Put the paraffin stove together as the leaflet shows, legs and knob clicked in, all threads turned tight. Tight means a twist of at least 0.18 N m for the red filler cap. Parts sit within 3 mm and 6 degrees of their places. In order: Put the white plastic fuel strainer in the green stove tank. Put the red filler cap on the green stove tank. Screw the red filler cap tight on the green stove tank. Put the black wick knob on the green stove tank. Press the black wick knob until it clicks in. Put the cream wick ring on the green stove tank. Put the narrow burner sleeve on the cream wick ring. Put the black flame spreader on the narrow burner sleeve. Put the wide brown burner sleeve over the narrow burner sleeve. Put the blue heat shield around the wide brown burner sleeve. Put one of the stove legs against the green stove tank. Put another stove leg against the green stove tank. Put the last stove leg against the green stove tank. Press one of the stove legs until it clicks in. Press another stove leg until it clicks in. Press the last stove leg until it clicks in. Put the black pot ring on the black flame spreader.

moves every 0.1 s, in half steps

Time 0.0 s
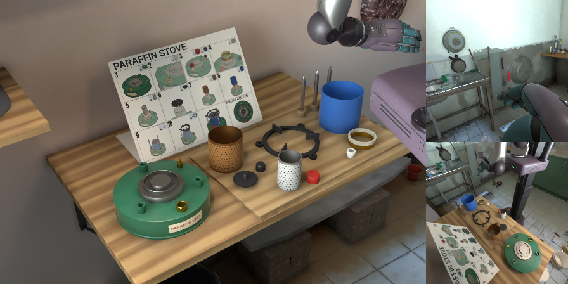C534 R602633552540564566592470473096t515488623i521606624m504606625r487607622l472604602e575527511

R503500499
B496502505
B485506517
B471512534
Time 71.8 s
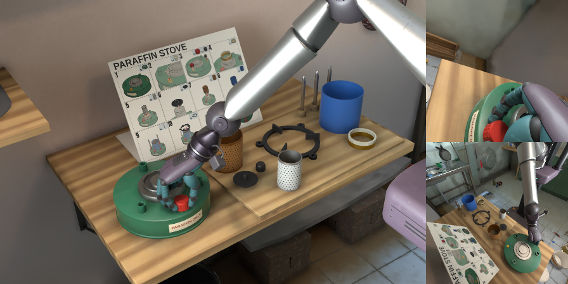C534 R471698480501600501401501489025t513521624i522557625m512563625r490540561l479539555e559582488

R503506503500526500500r500501497l500500498
R503506505500526500500
R505506504500522500500t509540485m493478489r500501498l500501498
R505506504500516500500
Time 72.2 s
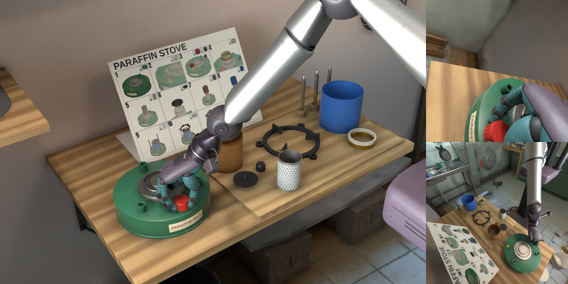C534 R471698479501600500400501502025t512521624i522557624m508564626r491541558l479540553e554577481

R502498501500496500500
Rt510540484m504479490r499501499l500501499
R503498503
hold
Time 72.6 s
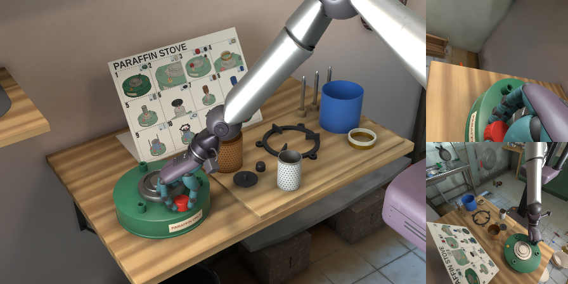C534 R471698480502600500400502500024t515522624i522557624m505564626r490542556l478541551e554578482

Rt507539485m500478489r500502499l500501500
R503498503499504502500
R503498509501510503500
R505498516501518504500
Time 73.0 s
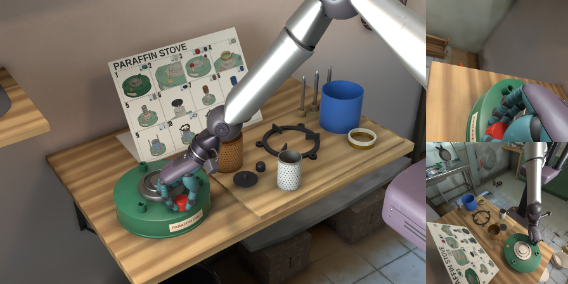C534 R471698479501600500400501501017t520527623i521554623m500563625r490543556l478542551e554578481

R506498515501524503500t499532487m505478490
R504498512501526503500t499535486i499485494
R505496504500526500500t496517492i499488495m503485493
R506496502500526500500t496516493i498484494m501487494
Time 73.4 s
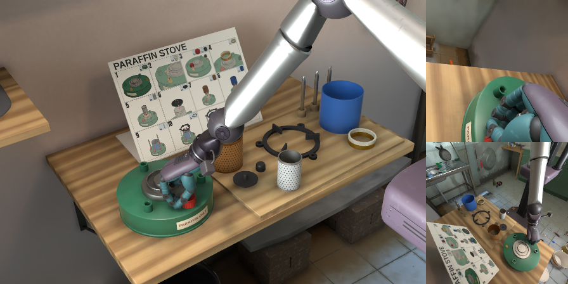C534 R471698481500600500401500514000t523547618i522552624m504550621r490543556l478542551e550575475

R506496500500526500500t496517492i497482493m501488495
R504496499502524501500t497519491i495480492m499487494
R505494497502518501500t497521489i493479491m498487494
Rt498521489i494477490m499488493
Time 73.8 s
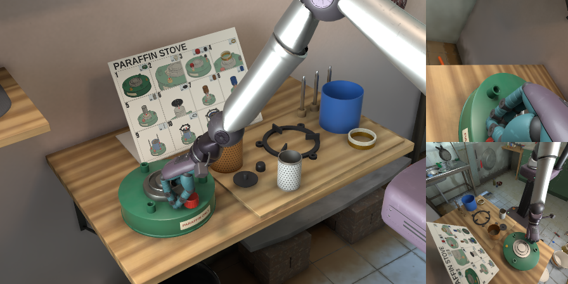C534 R471698482500600500403500525000t522547619i523553626m505545622r490543556l478542551e545572466

Rt498522488i494476489m499488493
Ri493476489
R505498497t499523487i492476488m499490494
R503498499500500500500t500524487
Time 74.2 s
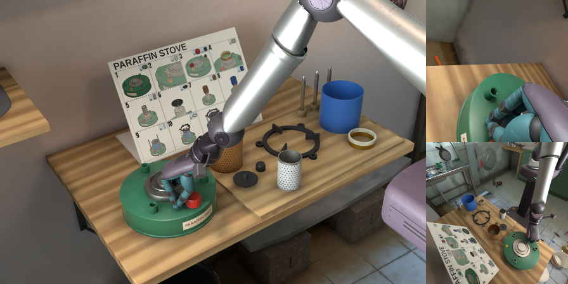C534 R471698482499600500404499528000t520546620i525552626m505540620r490543556l478542551e545572464

Rt500523486i492477489m499491494
Rt502521487i492479490
Rt502521486i492480490m499493495
Rm499493496
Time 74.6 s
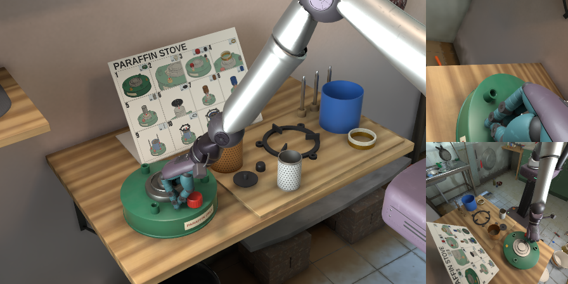C534 R471698482499600500404499528000t516549619i525550626m505537619r490543556l478542551e545572464

Rt501518488i494482492m499495497r500500499l500500499
R503486499t500510493i496487495m499499500r500501498l500501498
R503472499t499503497i498490496m499503502
R504458499t497496500i499496499m500507505r499501498l500501498
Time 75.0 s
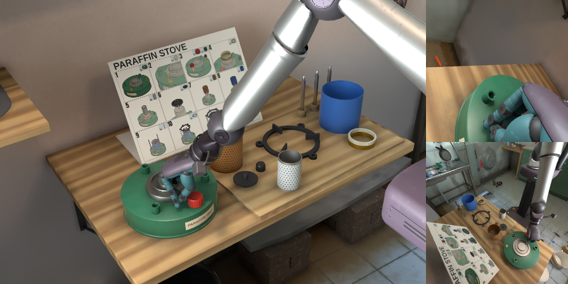C534 R471696482500600500404499528000t516546619i526547625m505536618r490544554l478543549e545571464

R504450499t496490502i499501501m500510507r499501499l500500499
R502452501i500502501m499512507r500499502l501499502
R502460501i500503501m499513506r500498504l501498504
R503474499r500498505l501498504
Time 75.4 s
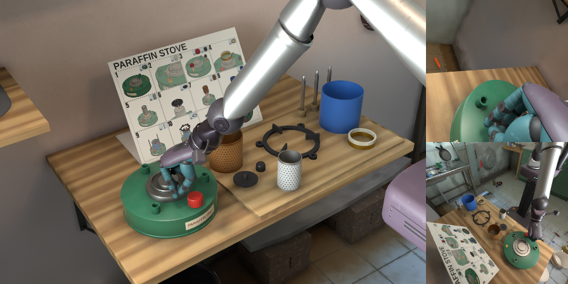C534 R471689482499600500404499528000t515539620i526551626m505546624r490542557l478541551e548566463

R503484499i499501500l501499503
Rt500509497i497494498m500496498r500500503l501499503
Rt500495502i499501500m501502501r500499508l501498507
Rt500494503i500502501
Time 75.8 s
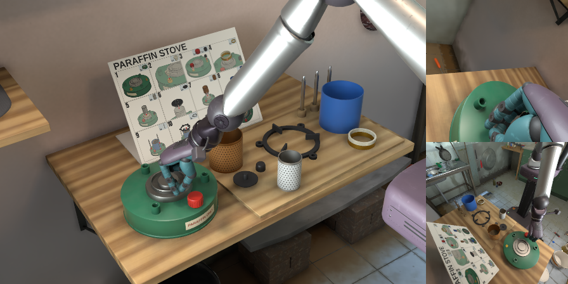C534 R471688482500600500404499528000t513537621i524550626m505549625r490541564l479539558e549565463

Rt500494503i501503501
Rt501497501i500505500m501508500
R504498499500506500500t501487501i500520500m500522500
R506498500500512500500t501483501i501522501m500524500
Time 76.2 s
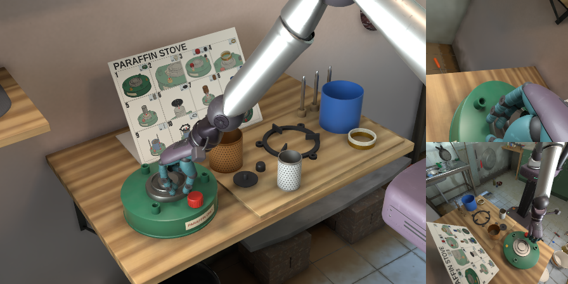C534 R471688482500600500404499529014t514530623i525558626m506559626r490541566l479539560e549565462

R508500501500522500500i500519500m500517500
R510500501500530500500t501494500i499508499
R511498504500538500500
R513498504502542501500t501500500
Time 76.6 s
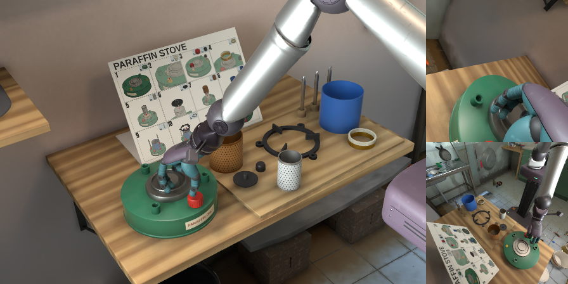C534 R472689482500600500410500545045t515517624i524576626m506576626r490541566l479539560e545564452

R515498505502546501500m501500500
R515498505502548501500
R515498505502548501500
R515498505500548500500
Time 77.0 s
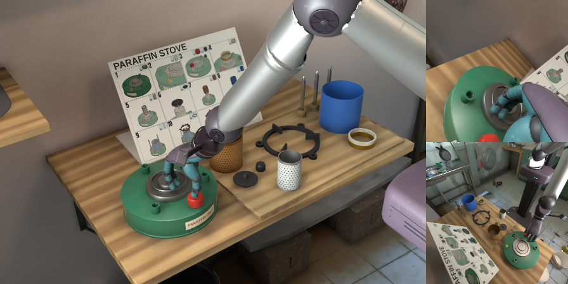C534 R475689483500600500425500566045t515517624i524576626m507576626r490541566l479539560e539566435

R515498505500548500500
R515498505500548500500
R516498503502548501500
R516498503502548501500
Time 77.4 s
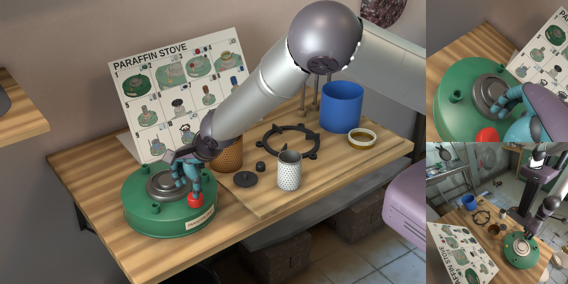C534 R477689484500600500445500583045t515517624i524576626m507576626r490541566l479539560e535572418

R516498503502548501500
R515498505500548500500
R513498504500544500500
R512500502500542500500
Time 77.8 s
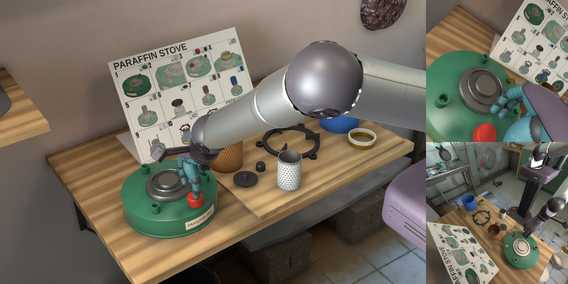C534 R479689485500600500468500595045t515517624i524576626m507576626r490541566l479539560e533582405

R512514502500532500500
R508530501500522500500
R508540503
R504540499502506501500
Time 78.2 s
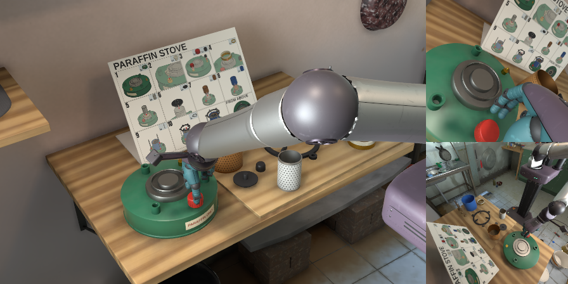C534 R480694485500600500479500598045t515517624i524576626m507576626r490541566l479539560e532590400

R504528499
R504516499
R503506499500500500500
Rt500503501i500495500m500496500
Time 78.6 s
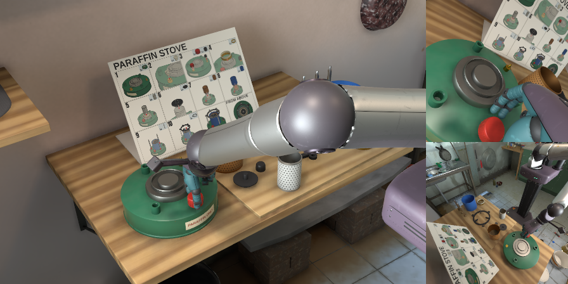C534 R480697485500600500480500598044t515517624i524576626m507576626r490541566l479539560e531593400

Rt500505501i500494500m500494500
Rt500505500i500494500m500494500
Rt500505500i500494500m500494500
Rt500505500i500494500m500494500
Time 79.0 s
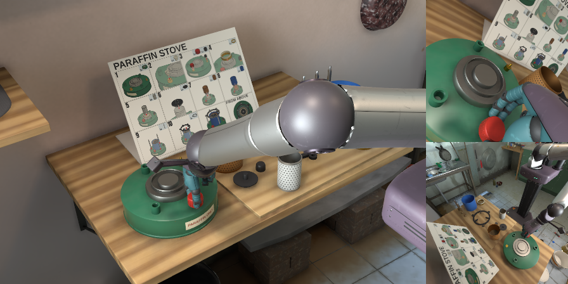C534 R480697485500600500480500598032t515522625i524568626m507569626r490541566l479539560e531593400

Rt500499500i500494500m500494500
Rt500505499i499497499m500497499
Rt501518495i498492497m499493496r500500498l500501498
R503498499t502530491i498488496m499488494r500500497l501500497
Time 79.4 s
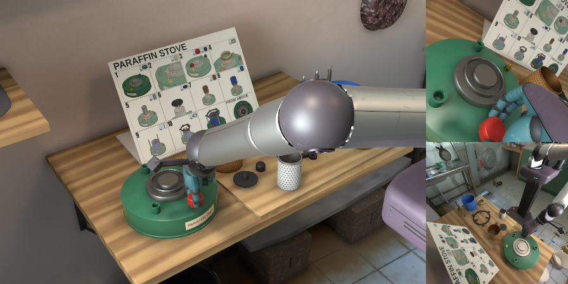C534 R480697485500600500480500598029t515523624i524566625m506567625r490541565l479539559e531593400

Rt503532489i498485495m499485494r500500497l501500497
Ri498484495r500500497l501500497
Rt503531489r500500497
Rr500500497l500500498
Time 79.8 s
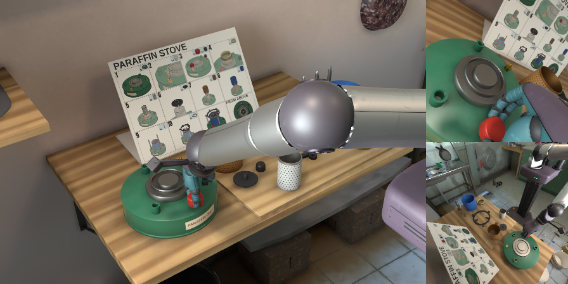C534 R480697485500600500480500598027t515524624i524566625m506567625r490541562l479539556e531593400

Rr500500497l500500498
hold
Rr500501497l500501498
hold
hold
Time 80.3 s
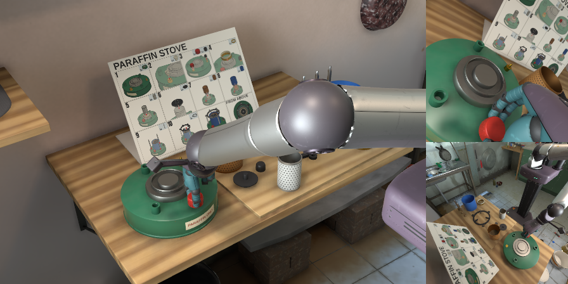C534 R480697485500600500480500598027t515524624i524565625m506567625r490541558l479540552e531593400

R504498501500506500500t502531489r500501498l500501499
R502500501500514500500
R503500499500520500500
R503502499500524500500
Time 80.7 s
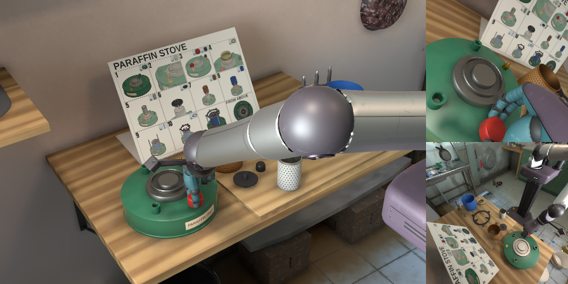C534 R480697485500600500485500599027t514524624i524565625m506567625r490542556l478541551e531595399

R504502499500526500500
R504502499500526500500
R504502499500526500500t506531489m499484493r499501500l500501499
R504502499500526500500
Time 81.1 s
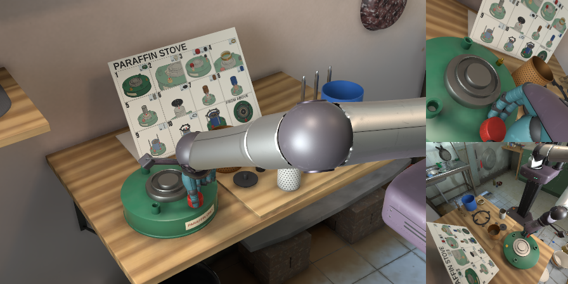C534 R480697485500600500499500600027t511524624i525564625m506567625r490542556l478541551e530600397

R506500500500528500500t509531489
R506500500500528500500
R506500500500524500500
R503498499500496500500t512531489
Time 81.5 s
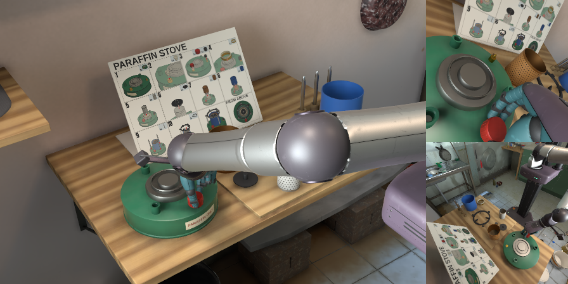C534 R479697485500600501512499599026t509525624i525564625m505567625r489543556l478542551e530603397

hold
Rt514531489
hold
hold
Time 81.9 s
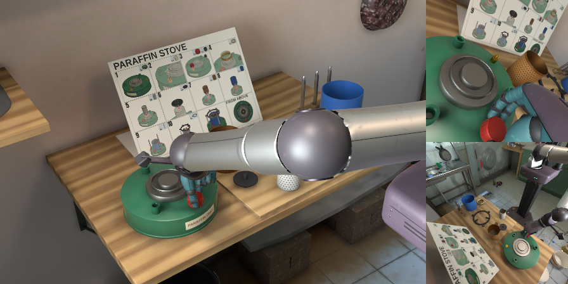C534 R480697485500600501507499600026t510524624i525564625m505567625r489543556l478542551e530602397

R504500499500508500500
R504502499498516499500t514532489i496485495
R504502499498524499500
R504502499500526500500
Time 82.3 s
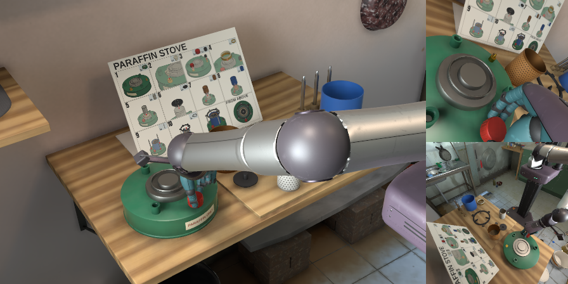C534 R479697485500600500513500599026t510525624i525564625m505567625r489543556l478542551e530603397

R506502500500528500500
R506502500500528500500t516532488
R506502500500530500500
R506502500500528500500
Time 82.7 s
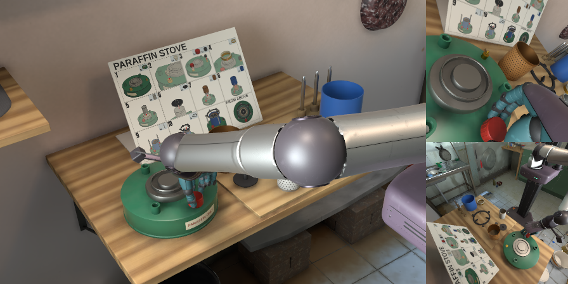C534 R479697485500600500525500597026t509525624i525564625m506568625r489543556l478542551e529606398

R507502498500522500500t518532488m500483493
hold
hold
Rt520532488i496485494
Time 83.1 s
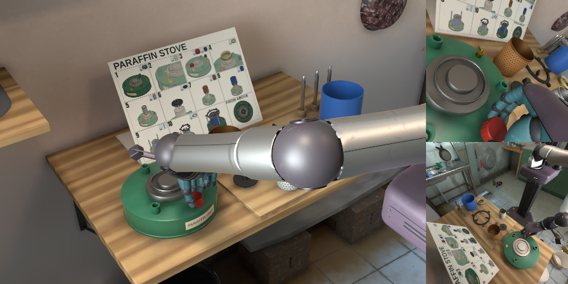C534 R479697485500600501533499595026t509525624i525564625m507568625r489543556l478542551e529607399

hold
hold
R503498499500500500500
hold
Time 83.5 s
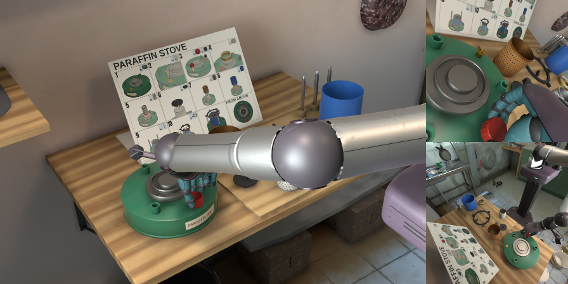C534 R479697485500600501532499595026t510524624i524564625m507568625r489543556l478542551e529607399

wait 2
Rt513520495i497491497m499489496
Rt502504500i500498500m500498500
Rt500498500i500502500m500501500
Rt500497500i500504500m500503500
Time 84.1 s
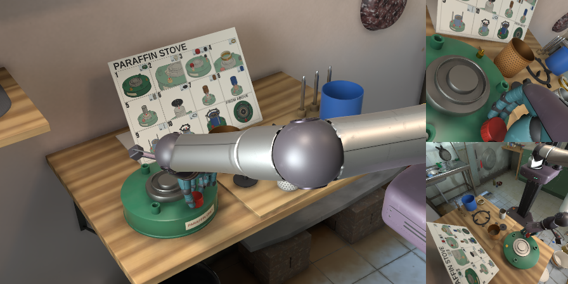C534 R479697485500600501532499595030t510523624i525565625m507569626r489543556l478542551e529607399

Rt502493500i500509500m500507500r500499501l500499501
Rt504492500i499511500m500509500r500500503
Rt504496500m500505500r500499504l501498505
Rt503500500i499503500m500501499r501497504l501499504
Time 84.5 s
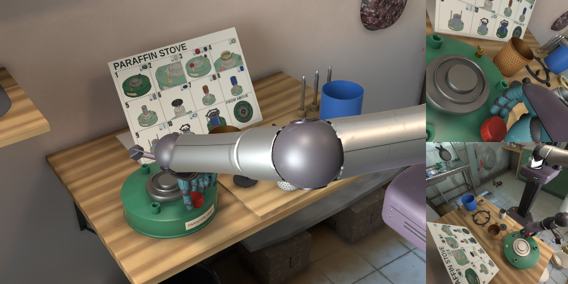C534 R479697485500600501533499595046t513516624i524575625m506577626r490542558l478541552e529607399

Rr501498504l501499506
Rm500499500r500499504
Rr500500502l501499503
Rr500500502l500500502
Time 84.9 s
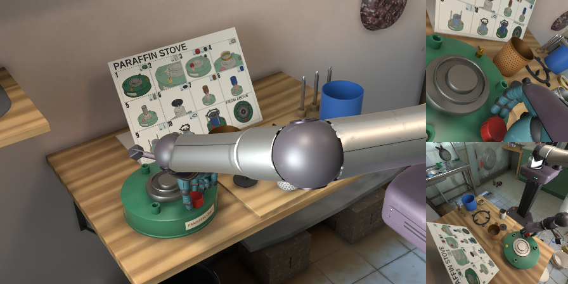C534 R479697485500600501533499594045t515517624i524576625m506576625r490540564l479539559e529607399

Rr500500502
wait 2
R504492499500502500500t500496500i500504500m500504500
R506484500498504499500
R506476500
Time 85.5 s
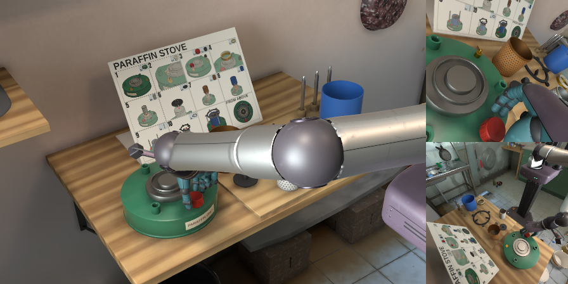C534 R480696485500600500534500594051t515514624i524580625m506580625r490540566l478539560e529607399

R506468500
R504466499
R503466499
R503474499
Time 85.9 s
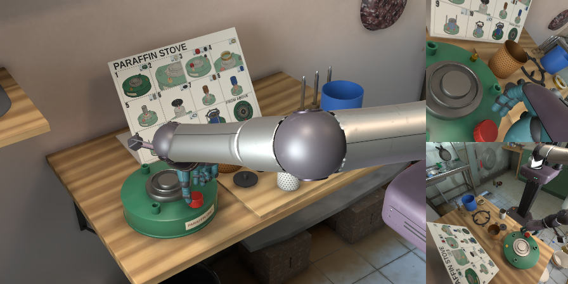C534 R480691485500600500534500594052t514513624i524580625m506580625r490540566l478539560e529604399

hold
hold
hold
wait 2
Rt500497501i499504501m499495498
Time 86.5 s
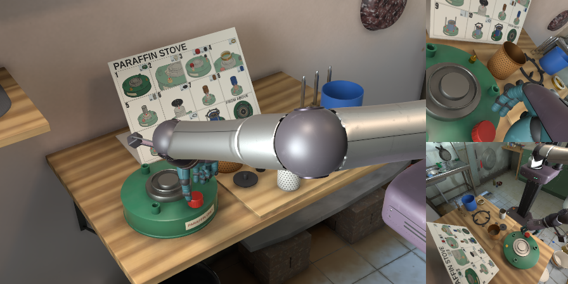C534 R480690485500600500534500594052t514513624i524580625m506580625r490540566l478539560e529603399

Rt501490501i497512501m499479488
Rt500482500i494520500m499467469
Rt501480498i494519497m500472461
Rt500485498i495512497m501486468
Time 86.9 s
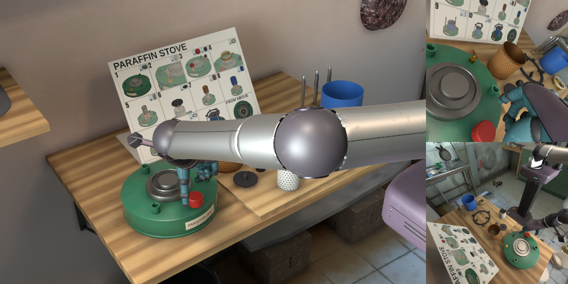C534 R480690485500600500534500594066t515493624i517602625m505545588r490540566l478539560e529602399

hold
Rm501498493
Rm500500495
R504498501499500502500t500510501i499494501
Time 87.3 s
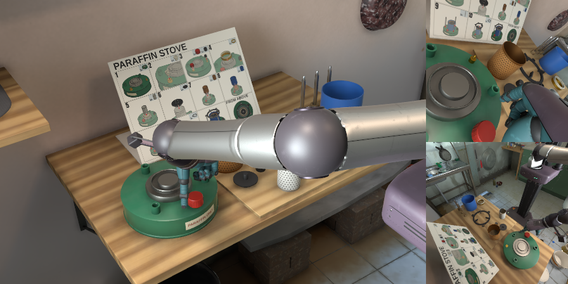C534 R480690485500600500534500594072t515488623i516606624m506543577r490540566l478539560e529603399

R510492508501496504500t500511502i499488502
R518486516502488507500t500514501i500487501
R528482530504480512500t500511500i500487500
R541480543505472516500t500509500i500489500
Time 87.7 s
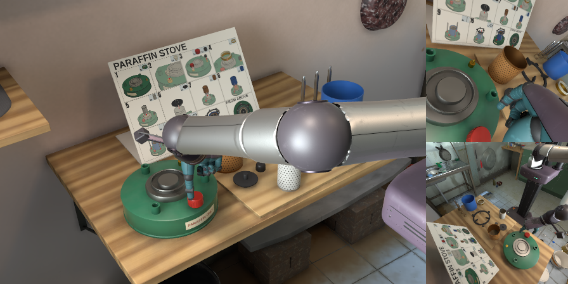C534 R482689487497600501530500596048t515504625i515590625m506543575r490540566l478539560e530599398

R551480555504466520500t500510500i500488500
R559482564503460522500t500502500i500497500
R563484569503458522500t501512499i501489499m500500498r500500499l501500498
R565486570503458524500t500502500i500497500m500500499r500500501l501500500
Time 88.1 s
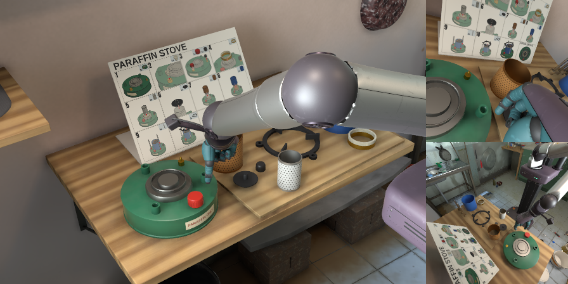C534 R490686498484599499507502600030t516515625i515576625m506543574r490540565l479539559e532586404

R564486568503460524500t500503500i500498500r500500501
R563486565501462523500t499500500m500500501l500500501
R555484562501462522500
R549480561499462521500t500501500
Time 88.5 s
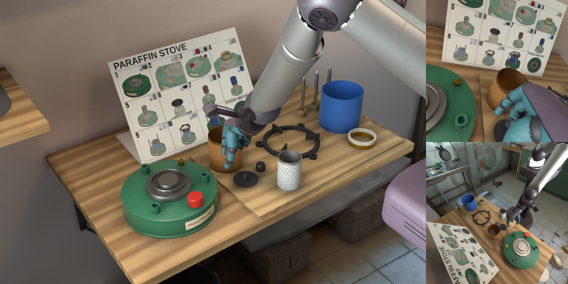C534 R500685509474596495486502599030t515516625i515577625m506543574r490540566l479539560e540564436

R546480557499464523500
R546480559497464522500
R548480560494464523500e659486689
R549482562492464523500e673506677
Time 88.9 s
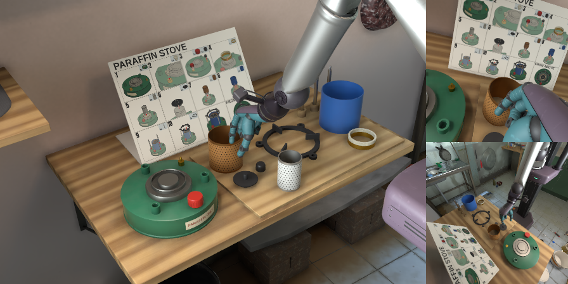C534 R506683517465593487467501594029t515516625i515577625m506543574r490540566l479539560e561557469

R551484561491464522500
R551488561491464520500
R551492561489464520500
R549496561490466518500
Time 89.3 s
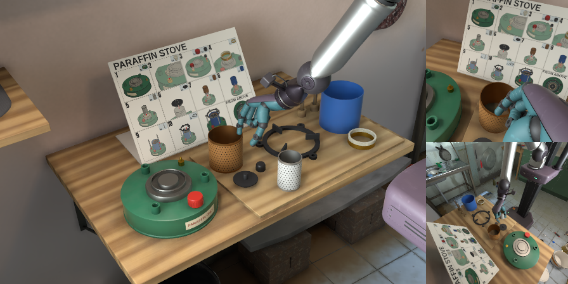C534 R513682525460588474448502585029t515516625i515577625m506543574r490540566l479539560e591562494

R549500562490468518500
R548504564491470516500e760730580
R549508569491472516500e720756543
R551518569488468517500
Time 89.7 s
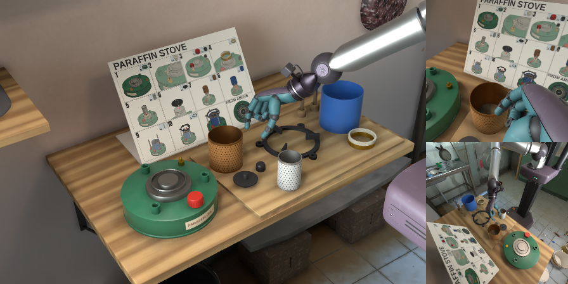C534 R519682533459584464435501576029t515516625i515577625m506543574r490540566l479539560e630592509

R549530567484464518500
R549540562484462518500
R544548552484462518500
R534552537485466514500
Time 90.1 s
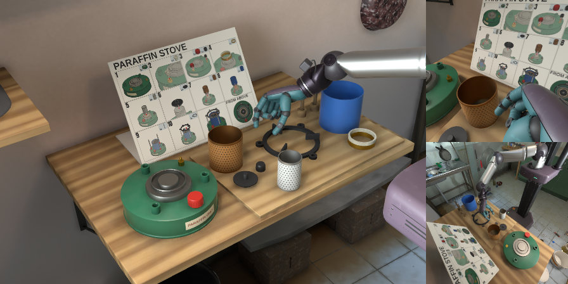C534 R527689544461576448420501561029t515516625i515577625m506543574r490540566l479539560e641627507

R523554520487470513500
R511550506491480508500
R502542494494488504500
R497526491
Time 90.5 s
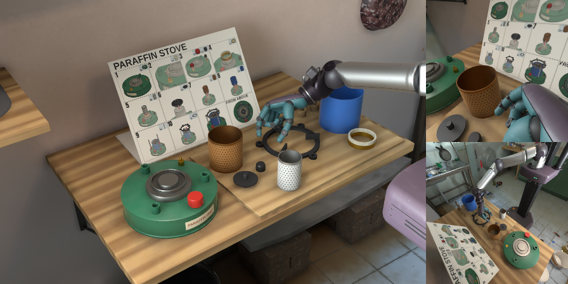C534 R529696545464571440414500551029t515516625i515577625m506543574r490540566l479539560e636638506

hold
hold
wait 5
R499500497
hold
